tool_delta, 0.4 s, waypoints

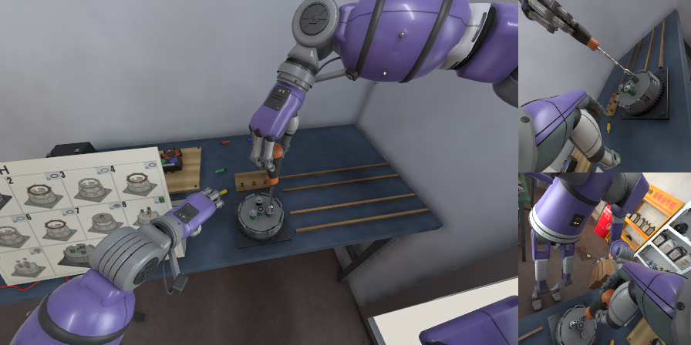R 32 268 284, 2 100 1, -69 2 -72, 23, tips 14 29 123, 24 67 125, 6 67 124, -10 41 62. L -135 445 251, -8 91 41, -58 29 -76, 70, tips 15 -4 125, 21 -89 125, 4 -89 125, -12 -90 122. Base. Camera 539, 0 74 68, 100 0 0

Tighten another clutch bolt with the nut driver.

R500501499499499598485t505528489i499486496m500486494r500500496 L500501500500500500501t500499500i500500500m500499500r500500500 B501500500
